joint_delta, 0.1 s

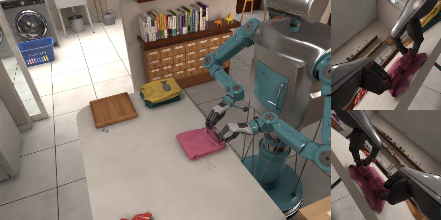R joints 40 38 -93 125 -41 -74 84, 397 -57 38, 55 12 -83, 77 30 56, 0, tips 16 42 123, 21 57 126, 4 54 124. L joints 31 38 -83 125 -43 -68 78, 397 62 40, 56 -12 -82, -77 30 -56, 0, tips 16 -42 123, 21 -56 125, 5 -57 125. Torso joints 303. Base. Camera 893 789 899, -24 -76 -61, -93 35 -7

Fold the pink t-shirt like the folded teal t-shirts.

R509506510517555503482509t499493502i500502500m500505501 L511505507517559494475508t499507501i500497500m500498500 B500500500
